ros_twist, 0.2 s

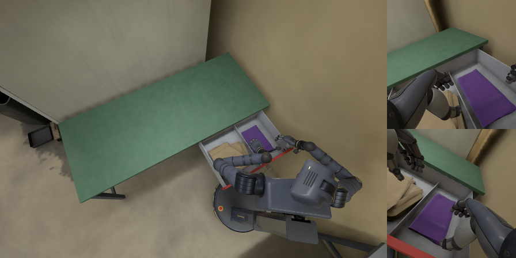R 448 -144 853, -9 21 -97, 81 59 5, 72, tips 15 4 124, 21 90 125, 4 90 125, -12 91 122, -27 92 108. L 400 41 891, 20 -28 -94, -84 -54 -3, 54, tips 15 -12 124, 21 -81 125, 4 -82 125, -12 -82 121, -28 -84 109. Base. Camera -61 495 2183, 38 4 -92, 13 -99 1

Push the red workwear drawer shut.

right_twist: {linear: {x: -0.102, y: -0.046, z: 0.045}, angular: {x: 0.05, y: -0.26, z: -0.01}}
right_gripper: {position: 0.072}
right_thumb: {thumb_x: 0.000, thumb_y: 0.000, thumb_z: 0.000}
right_index: {index_x: 0.000, index_y: 0.000, index_z: 0.000}
right_middle: {middle_x: 0.000, middle_y: 0.000, middle_z: 0.000}
right_ring: {ring_x: 0.000, ring_y: 0.000, ring_z: 0.000}
right_little: {little_x: 0.000, little_y: 0.000, little_z: 0.000}
left_twist: {linear: {x: 0.023, y: 0.085, z: 0.064}, angular: {x: 0.08, y: -0.04, z: -0.17}}
left_gripper: {position: 0.056}
left_thumb: {thumb_x: 0.000, thumb_y: 0.005, thumb_z: 0.000}
left_index: {index_x: 0.000, index_y: 0.000, index_z: 0.000}
left_middle: {middle_x: 0.000, middle_y: 0.000, middle_z: 0.000}
left_ring: {ring_x: 0.000, ring_y: 0.000, ring_z: 0.000}
left_little: {little_x: 0.000, little_y: 0.000, little_z: 0.000}
cmd_vel: {linear: {x: 0.000, y: 0.000}, angular: {z: 0.00}}
